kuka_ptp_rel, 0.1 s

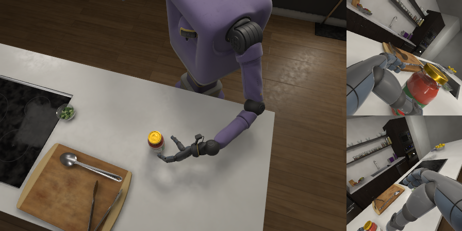R joints 99 39 -50 140 -118 90 -40, 372 -60 487, 31 84 -45, 94 -35 0, 83, tips 17 -11 104, 26 92 107, 7 92 107. L joints 1 43 10 86 109 -35 12, 514 439 109, 47 -84 -26, -87 -49 1, 83, tips 17 11 104, 26 -92 107, 7 -92 107. Torso joints 440. Camera 581 651 982, -18 -36 -92, -88 47 -1

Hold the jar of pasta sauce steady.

; hold
